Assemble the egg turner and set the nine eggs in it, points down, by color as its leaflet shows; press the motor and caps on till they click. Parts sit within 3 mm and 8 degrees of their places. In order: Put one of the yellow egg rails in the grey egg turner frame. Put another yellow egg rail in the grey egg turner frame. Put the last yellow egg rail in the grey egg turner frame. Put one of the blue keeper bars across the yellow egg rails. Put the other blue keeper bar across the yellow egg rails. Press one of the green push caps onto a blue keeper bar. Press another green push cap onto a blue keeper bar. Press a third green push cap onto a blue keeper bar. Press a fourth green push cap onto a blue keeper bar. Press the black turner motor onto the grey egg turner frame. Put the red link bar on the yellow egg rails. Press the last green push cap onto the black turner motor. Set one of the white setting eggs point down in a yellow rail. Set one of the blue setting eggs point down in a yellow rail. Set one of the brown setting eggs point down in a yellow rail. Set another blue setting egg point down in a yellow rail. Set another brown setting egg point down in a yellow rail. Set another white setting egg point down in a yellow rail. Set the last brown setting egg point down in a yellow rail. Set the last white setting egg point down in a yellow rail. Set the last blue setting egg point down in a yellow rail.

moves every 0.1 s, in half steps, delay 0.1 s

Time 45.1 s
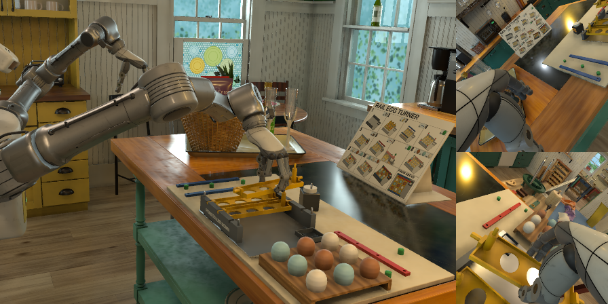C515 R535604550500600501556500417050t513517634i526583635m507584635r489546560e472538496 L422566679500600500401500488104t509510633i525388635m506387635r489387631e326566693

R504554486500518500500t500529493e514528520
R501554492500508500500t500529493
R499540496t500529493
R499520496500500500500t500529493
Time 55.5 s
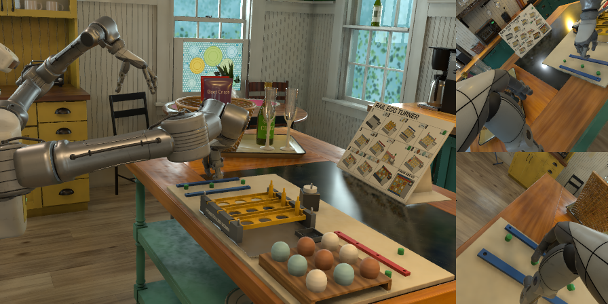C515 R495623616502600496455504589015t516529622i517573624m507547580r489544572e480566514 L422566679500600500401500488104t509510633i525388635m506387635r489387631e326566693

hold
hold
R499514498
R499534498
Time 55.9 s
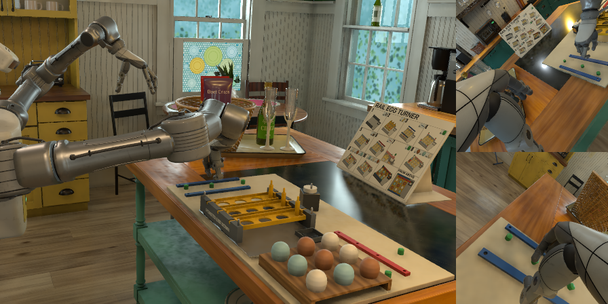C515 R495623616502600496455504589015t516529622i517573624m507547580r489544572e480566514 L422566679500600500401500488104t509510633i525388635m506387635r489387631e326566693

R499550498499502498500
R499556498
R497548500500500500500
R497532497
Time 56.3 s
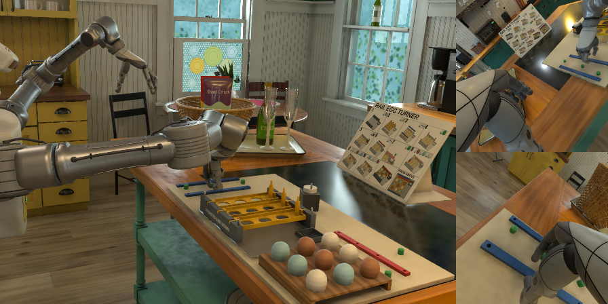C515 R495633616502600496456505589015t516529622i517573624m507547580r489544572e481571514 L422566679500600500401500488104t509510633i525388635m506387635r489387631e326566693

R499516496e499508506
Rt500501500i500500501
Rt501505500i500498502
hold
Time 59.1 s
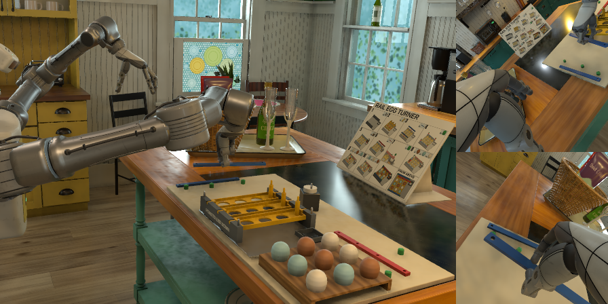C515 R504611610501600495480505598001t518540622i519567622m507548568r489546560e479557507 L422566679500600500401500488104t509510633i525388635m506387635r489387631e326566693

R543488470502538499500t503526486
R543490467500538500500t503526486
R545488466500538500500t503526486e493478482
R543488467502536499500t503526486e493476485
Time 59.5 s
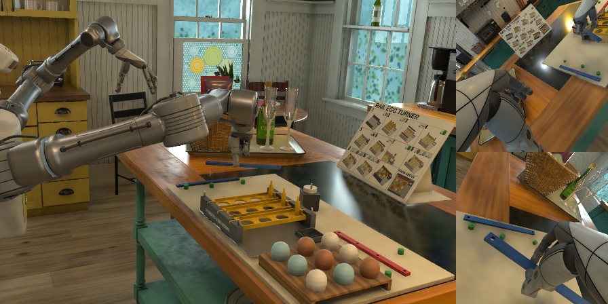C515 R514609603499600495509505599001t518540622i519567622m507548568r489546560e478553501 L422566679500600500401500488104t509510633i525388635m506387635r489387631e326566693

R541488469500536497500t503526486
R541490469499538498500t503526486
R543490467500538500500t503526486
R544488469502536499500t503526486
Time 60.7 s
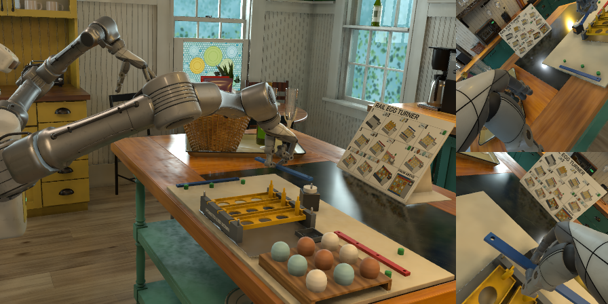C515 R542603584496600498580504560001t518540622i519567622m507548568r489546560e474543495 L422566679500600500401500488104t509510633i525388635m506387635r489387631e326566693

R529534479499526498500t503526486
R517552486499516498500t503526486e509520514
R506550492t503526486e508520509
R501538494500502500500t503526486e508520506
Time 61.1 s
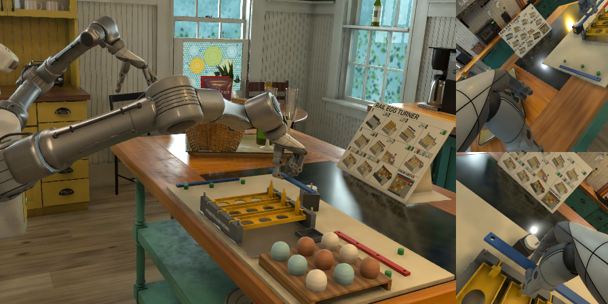C515 R548611580496600498589505545001t518540622i519567622m507548568r489546560e475545497 L422566679500600500401500488104t509510633i525388635m506387635r489387631e326566693

R497520497t503526486e505514506
Rt503526486e502506506
Rt503526486
R497498497502500499500t503526486
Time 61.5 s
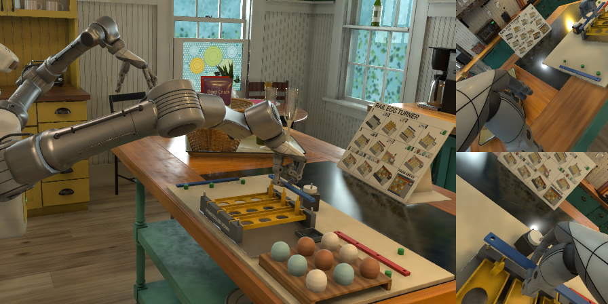C515 R548615580496600498589505545001t518540622i519567622m507548568r489546560e476547497 L422566679500600500401500488104t509510633i525388635m506387635r489387631e326566693

Rt503526486
R500498497t503526486
Rt503526486
R500508497501498502500t503526486
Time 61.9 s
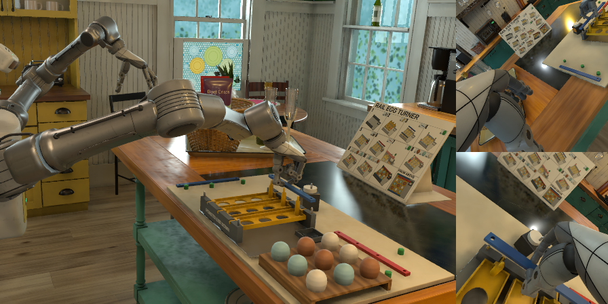C515 R548615580496600498589504545001t518540622i519567622m507548568r489546560e476547497 L422566679500600500401500488104t509510633i525388635m506387635r489387631e326566693

R502518496500494503500t503526486
R502522496t503526486
R500520497501498502500t503526486
R497516497501498502500t503526486
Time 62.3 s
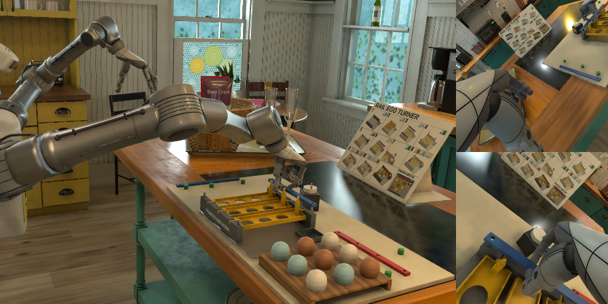C515 R549619580495600498588506547001t518540622i519567622m507548568r489546560e477549497 L422566679500600500401500488104t509510633i525388635m506387635r489387631e326566693

R497510497t503526486
R497504497t503526486
Rt503526486
Rt503526486
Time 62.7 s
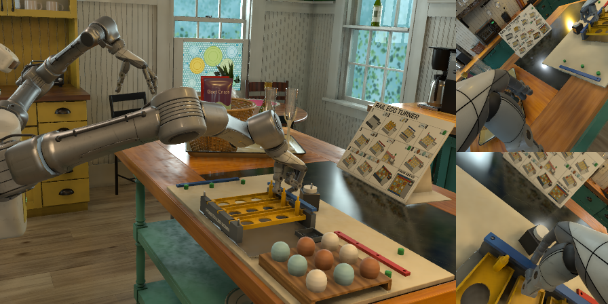C515 R549621580494600498587506548001t518540622i519567622m507548568r489546560e478550497 L422566679500600500401500488104t509510633i525388635m506387635r489387631e326566693

Rt503526486
R499500498t503526486
R499506498t503526486
R499514498t502520490i504482491
Rt500507498i501494498
R499502496t500499500i499500500
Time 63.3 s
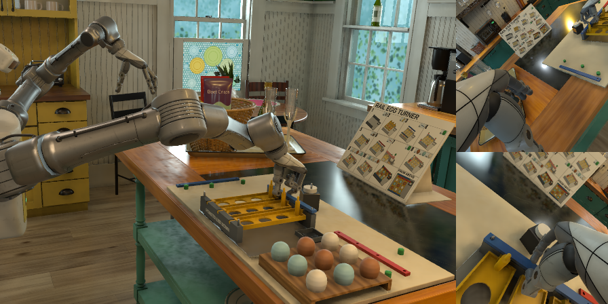C515 R549623580494600498587506548001t518540622i522567622m507548568r489546560e478551497 L422566679500600500401500488104t509510633i525388635m506387635r489387631e326566693

Ri498501500
Rt500499500i499501500
Rt500499500
Rt500497500i499502500
Rt499496499i499504499
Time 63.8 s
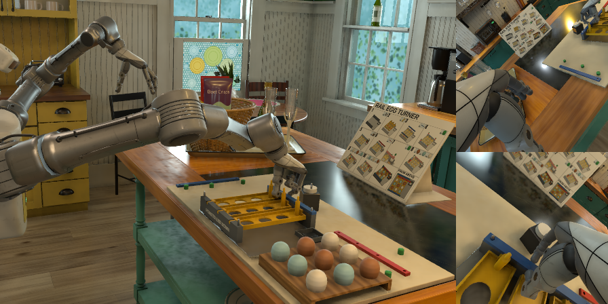C515 R549623580494600498587506548005t518538622i518569622m507548568r489546560e478552497 L422566679500600500401500488104t509510633i525388635m506387635r489387631e326566693

hold
Rt499495500i499502500m500499505r500498504
Rt499495501i500501502m500498508r500499506
Ri500500502m500498508r500499506
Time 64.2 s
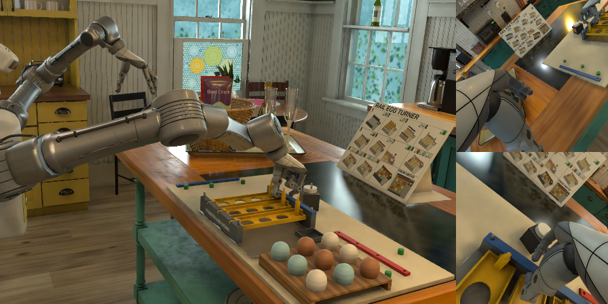C515 R549623580494600498587506548011t517533622i518573622m507547571r489545562e478552497 L422566679500600500401500488104t509510633i525388635m506387635r489387631e326566693

Ri500499501m500500507r500499506
Rr500499505
Rr500499504
R499496498m500500501
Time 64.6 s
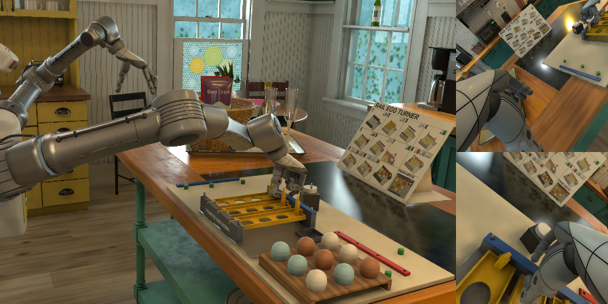C515 R549624580494600498587506548013t516530622i518572623m507547579r489544569e478552497 L422566679500600500401500488104t509510633i525388635m506387635r489387631e326566693

R499480498
R497462500t500499500i500501500r500500501
R489438506500494500500e489476509
R480428519500484500500e487472513
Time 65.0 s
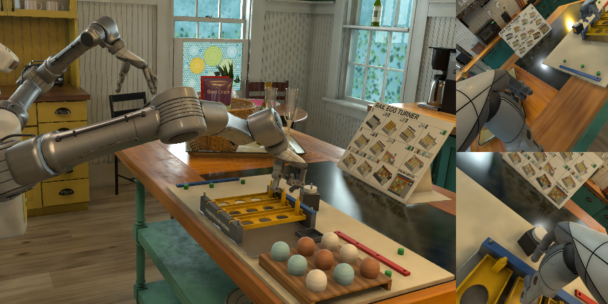C515 R549618580494600498587506549014t516529622i518572623m507547580r489543571e477550497 L422566679500600500401500488104t509510633i525388635m506387635r489387631e326566693

R465450536500472500500
R453480549500464500500
R449502555500460500500
R449512558502458499500
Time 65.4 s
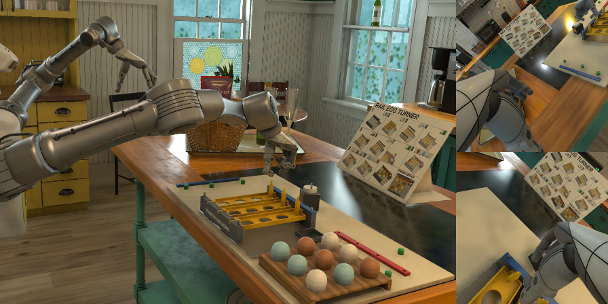C515 R541610589495600497574506567015t516529622i518573623m507547580r489543571e476546499 L422566679500600500401500488104t509510633i525388635m506387635r489387631e326566693

R446514557502456499500e506520529
R445512556501456502500
R446512554501458502500
R448516556501458502500
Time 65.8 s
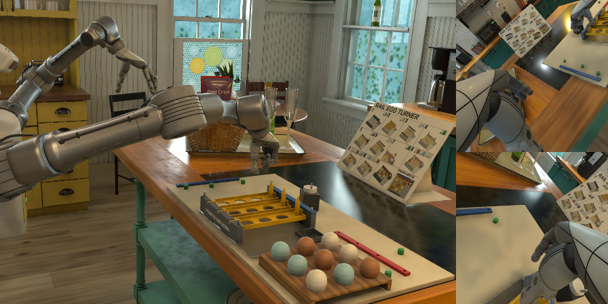C515 R530613602497600496549505587015t516529622i518573623m507547580r489543571e477550504 L422566679500600500401500488104t509510633i525388635m506387635r489387631e326566693

R448514556502458499500
R448514556502458499500e502532550
R448514556501458502500e499534555
R446514557501458502500e496536558
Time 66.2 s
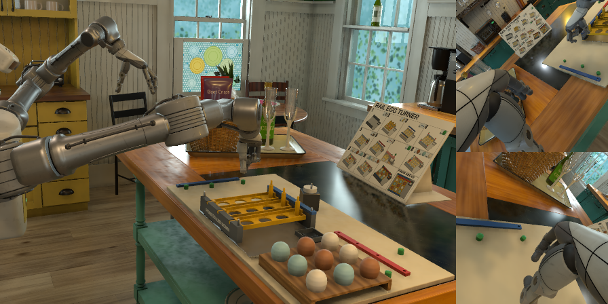C515 R519617615499600495519505598015t516529622i518573623m507547580r489543571e478556512 L422566679500600500401500488104t509510633i525388635m506387635r489387631e326566693

R448514556500458500500
R448514556500458500500
R445512556502458499500
R446514554502458499500
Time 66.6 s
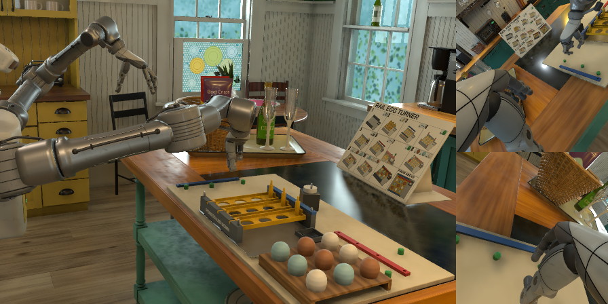C515 R508620628500600495487505599015t516529622i518573623m507547580r489543571e477563525 L422566679500600500401500488104t509510633i525388635m506387635r489387631e326566693

R451512551500460500500
R457510546500466500500e465526580
R465508534500474500500e467516564
R477504519500484500500
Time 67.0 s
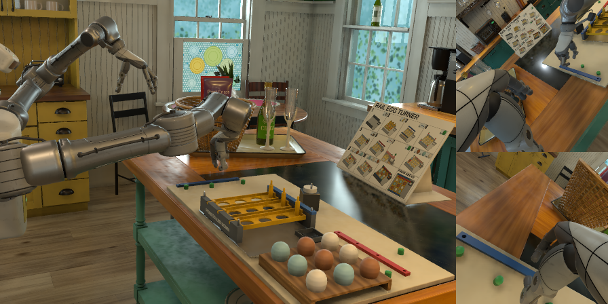C515 R498623640502600496460505592015t516529622i518573623m507547580r489543572e472570540 L422566679500600500401500488104t509510633i525388635m506387635r489387631e326566693

R488500507500492500500
hold
hold
hold
hold
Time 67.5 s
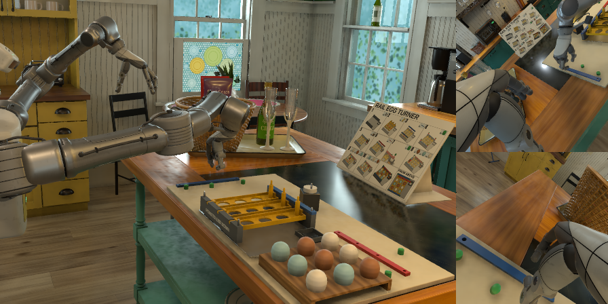C515 R496623642502600495455505589015t516529622i518573623m507547580r489543572e469571545 L422566679500600500401500488104t509510633i525388635m506387635r489387631e326566693

hold
R496498495
hold
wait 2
R497516497
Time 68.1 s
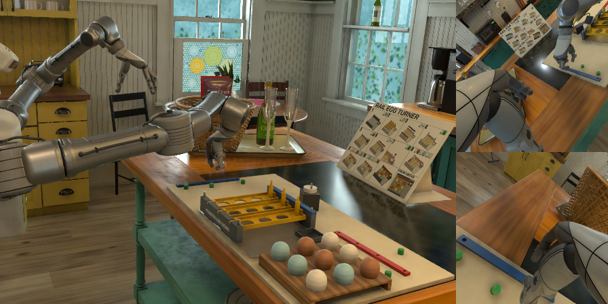C515 R496623642502600495455505589015t516529622i518573623m507547580r489543572e469571545 L422566679500600500401500488104t509510633i525388635m506387635r489387631e326566693

R497534497503500500500
R497550497
R500552497
R502538490
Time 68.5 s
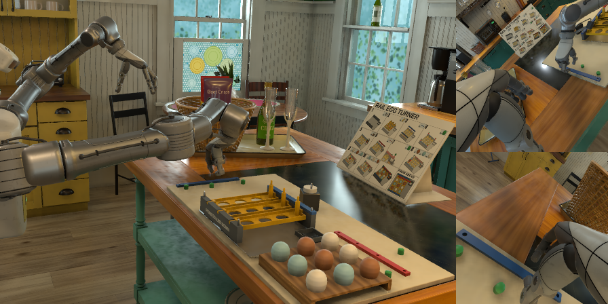C515 R496630642502600496455504589015t516529622i518573623m507547580r489543572e470575544 L422566679500600500401500488104t509510633i525388635m506387635r489387631e326566693

R504518483
R503512485
R499514493e495504507
R497514497e493504511
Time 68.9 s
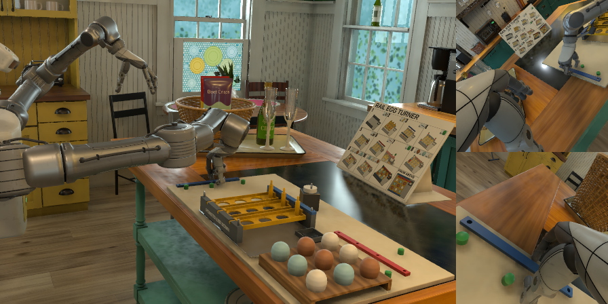C515 R497636640502600497455504589015t516529622i518573623m507547580r489543572e472579542 L422566679500600500401500488104t509510633i525388635m506387635r489387631e326566693

Rt501504500i500498502
R499512496t501505500i500498502
Ri500498502
Rt501504500i500498502
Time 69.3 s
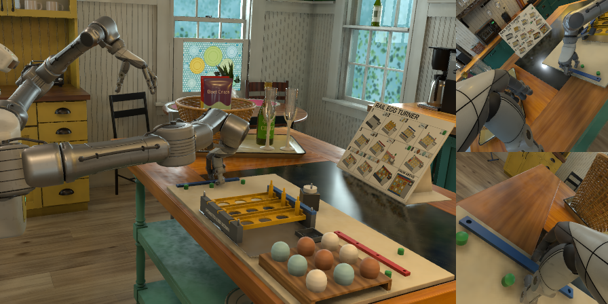C515 R496636641502600497455503589012t516531622i518571622m507547580r489543572e471578543 L422566679500600500401500488104t509510633i525388635m506387635r489387631e326566693

Rt501504500i500498502
Rt501504500i500498502
Rt501504501i500498502
Rt501504501i500498502
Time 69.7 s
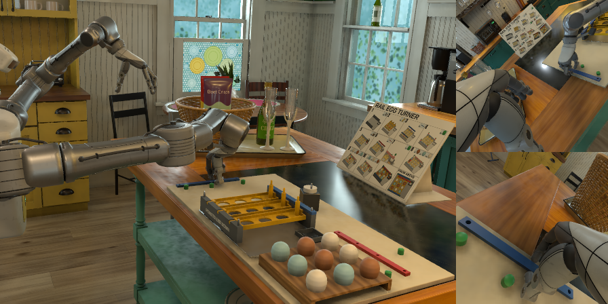C515 R496636641502600498455503589006t517536622i518570622m507547580r489543572e471578543 L421566679500600500401500488104t509510633i525388635m506387635r489387631e326566693

Rt501504501i500497502
Rt501505500
Rt500501500i500501501
Rt501511496i502491497m500500499r500500498
Rt502521490i504481491m500500497r500500497
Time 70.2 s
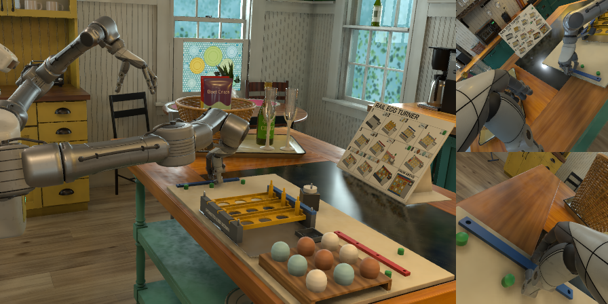C515 R496636641502600497455503589002t518540622i518569622m507547580r489543571e471578543 L422566679500600500401500488104t509510633i525388635m506387635r489387631e326566693

Rt503528485i505474486m500500496r500500497
R501506494t503526487i504475487r500500497
R499498496t503526487m500500497r500500497
R499480496t503526487m500500497r500500497
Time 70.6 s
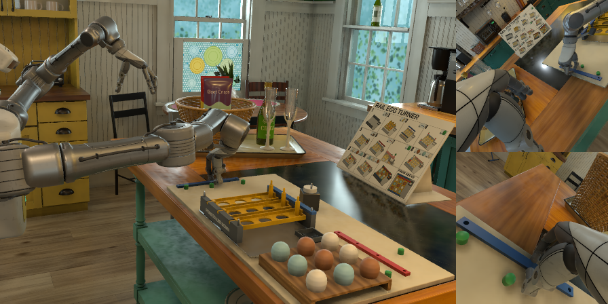C515 R496636641502600497455504589000t518541621i519568621m507547576r489544567e471578543 L422566679500600500401500488104t509510633i525388635m506387635r489387631e326566693

R501458494t503527486m500500497r500500497
R500442484500506500500t503527486m500500497r500501497
R501438463500518500500t503527486m500500497r500501497
R503448441500528500500t503527486m500500497r500501497e530450421
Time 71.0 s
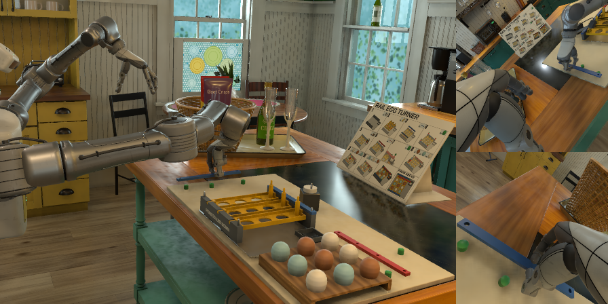C515 R497628639502600496458504591000t518541622i519567622m507547572r489544564e472574541 L422566679500600500401500488104t509510633i525388635m506387635r489387631e326566693

R506470422500534500500t503527486m500501497r500501498e531452402
R505484415500536500500t503527486e523452396
R504488414501538502500t503527485m500501499r500502499e515454402
R505486415501538502500t503527485m500501499e506452410
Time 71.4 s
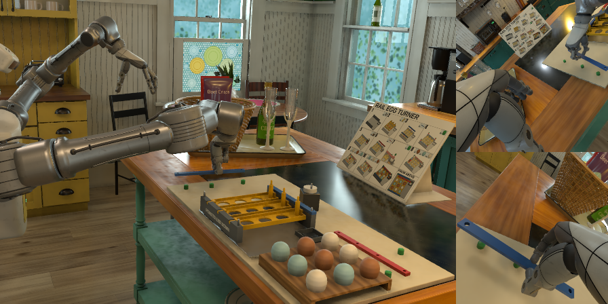C515 R498622623502600496483504598000t518541622i519567622m507548568r489545561e478562519 L422566679500600500401500488104t509510633i525388635m506387635r489387631e326566693

R505488415498538501500t503527485
R505488415498540501500t503527485
R505488415501540502500t503527485
R505488415501538502500t503527485
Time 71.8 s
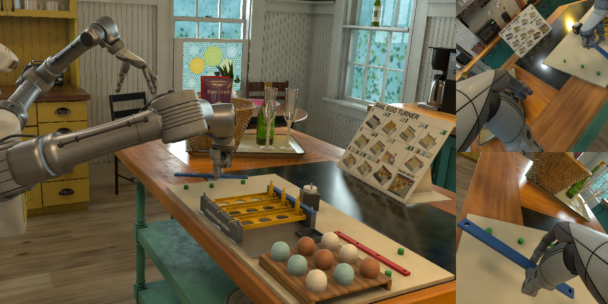C515 R499619605500600496513504599001t518541622i519567622m507549568r489547560e478551499 L422566679500600499401500488104t509510633i525388635m506387635r489387631e326566693

R505488415498538501500t503527485e483468432
R505488415498538501500t503527485e481472433
R505488415498538501500t503527485e481482433
R507488414498540501500t503527485e481490433
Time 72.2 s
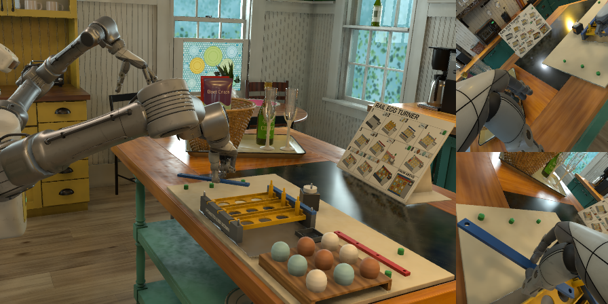C515 R500617587498600497540504591001t518541622i519567622m507549568r489547560e474544482 L422566679500600499401500488104t509510633i525388635m506387635r489387631e326566693

R505486415500540500500t503527485e479492437
R505488415500538500500t503527485
R507488417498538501500t503527485
R508488416497538500500t503527485
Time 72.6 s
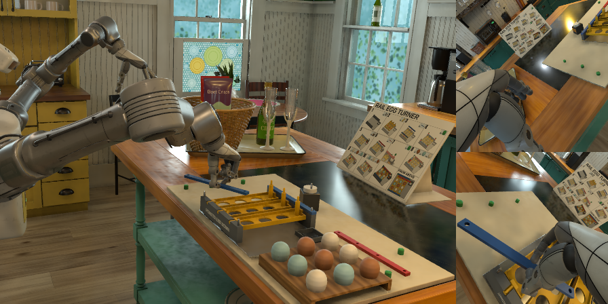C515 R502614568498600498565503576001t518541622i519567622m507549568r489547560e469542466 L422566679500600500401500488104t509510633i525388635m506387635r489387631e326566693

R507488414497540500500t504527485
R505488418498538501500t504527485
R506490425498534501500t504527485e476498458
R505500444497526500500t504527485
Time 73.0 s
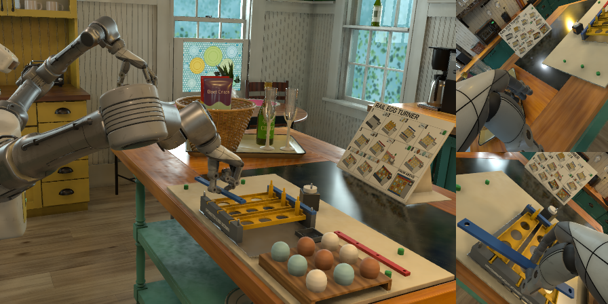C515 R503612551497600499584504554001t518541622i519567622m507549568r489547560e463543453 L422566679500600500401500488104t509510633i525388635m506387635r489387631e326566693

R502516467497516500500t504527485
R501520486t504527485
Rt504527485
R499502498t504527485
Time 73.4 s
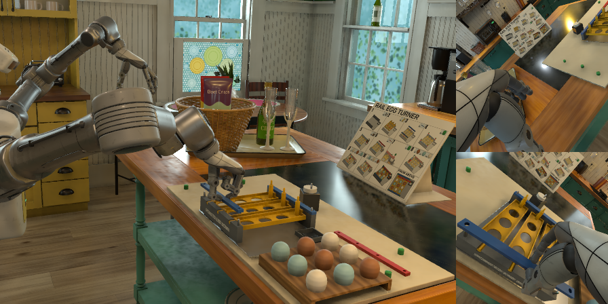C515 R504615545497600498589504545001t518541622i519567622m507549568r489547560e461544448 L422566679500600500401500488104t509510633i525388635m506387635r489387631e326566693

Rt504527485
Rt504527485
Rt504527486
Rt504527486
R500500500t504527485
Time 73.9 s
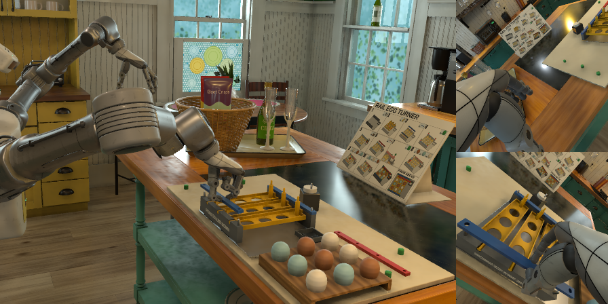C515 R504615545497600498589504545001t518541622i519567622m507549568r489547560e461544448 L422566679500600500401500488104t509510633i525388635m506387635r489387631e326566693

Rt504527485
Rt504527485
Rt504527485
Rt504527485
R499500498501500502500t504527485
R499508498503502503500t504527485
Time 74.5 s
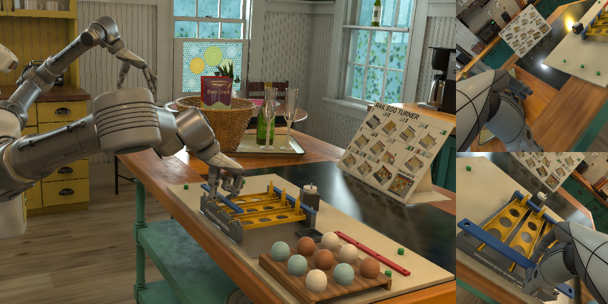C515 R504615545496600498589504545001t518541622i519567622m507549568r489547560e461544449 L422566679500600500401500488104t509510633i525388635m506387635r489387631e326566693

R499516498505502503500t504527485
R499518498t504527485
R499518498503500503500t504527485
R499516498501500502500t504527485
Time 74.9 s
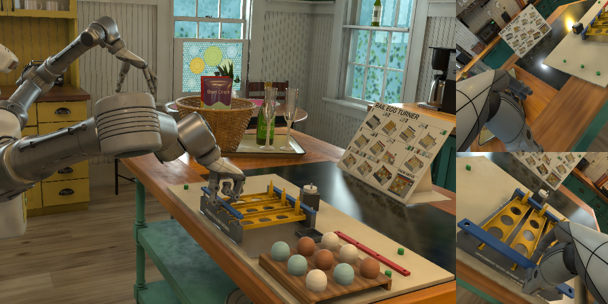C515 R504619545494600500589505545001t518541622i519567622m507549568r489547560e461546448 L422566679500600500401500488104t509510633i525388635m506387635r489387631e326566693

R499512498t504527485
Rt504527486
Rt504527486
Rt504527485
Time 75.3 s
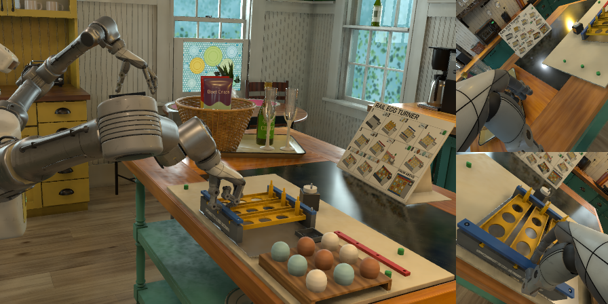C515 R504621545494600501589505545001t518541622i519567622m507549568r489547560e462547448 L422566679500600500401500488104t509510633i525388635m506387635r489387631e326566693

Rt504527485
R499500498t504527485
R499508498t504527486
R499514498t503521490i503481490
R497510500t501507497i501493497
Rt500499500i501500500
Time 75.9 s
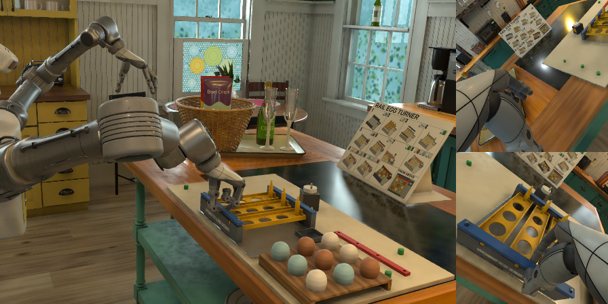C515 R504623545494600501589505545001t518541622i518567622m507549568r489547560e463548448 L422566679500600500401500488104t509510633i525388635m506387635r489387631e326566693

Ri501501500
Rt500499500i500501500
hold
Rt500497500i500502500
Rt499492500i499506500m500499504r500499503
